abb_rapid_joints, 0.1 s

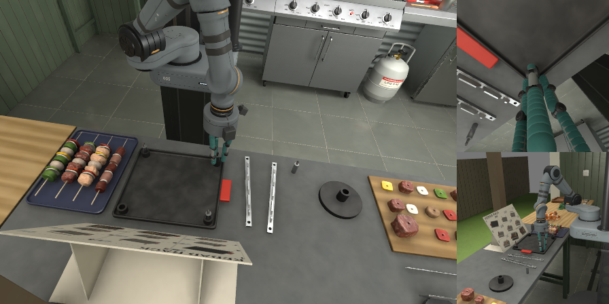R joints 27 -88 35 127 -6 20 55, 347 187 842, 0 0 -100, 0 -100 0, 25. Torso joints 758. Base. Camera 924 232 1499, -68 -1 -73, -12 99 9
MoveAbsJ [27.4,-87.8,35.4,127.2,-5.5,20.0,55.5], vmax, fine, tool0;
g_MoveTo 24.6;
Set_torso [757.6];
Set_base [0.0,0.0,0.0];

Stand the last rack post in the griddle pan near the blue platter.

MoveAbsJ [27.0,-87.4,32.8,127.6,-6.1,22.5,54.9], vmax, fine, tool0;
g_MoveTo 39.6;
Set_base [0.2,-0.2,0.0];
